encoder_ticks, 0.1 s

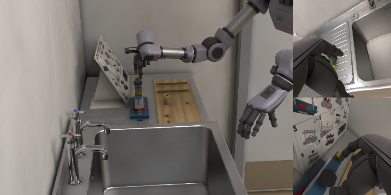R joints 38 7 62 -33 -104 91, 568 -443 185, 1 -2 -100, -22 -98 2, 37, tips 15 12 124, 24 83 126, 5 43 67, -11 40 61, -27 39 54. L joints 17 41 115 38 -89 16, 520 425 293, 0 0 -100, -100 0 0, 96, tips 15 12 123, 26 -105 124, 5 -106 125, -16 -106 122, -40 -102 103. Torso joints 588. Base. Camera 1269 1410 923, -34 -85 -40, -92 38 -3
2486,2128,2753,1672,868,3084,37,15,12,124,24,83,126,5,43,67,-11,40,61,-27,39,54,2237,2509,3357,2475,1033,2230,96,15,12,123,26,-105,124,5,-106,125,-16,-106,122,-40,-102,103,588,0,0,2048

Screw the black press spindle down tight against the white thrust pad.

2428,2144,2900,1679,842,2969,50,15,2,124,25,93,126,5,44,73,-11,40,65,-27,38,58,2236,2510,3358,2475,1033,2230,96,15,12,123,26,-105,124,5,-106,125,-16,-106,122,-40,-102,103,588,0,0,2048
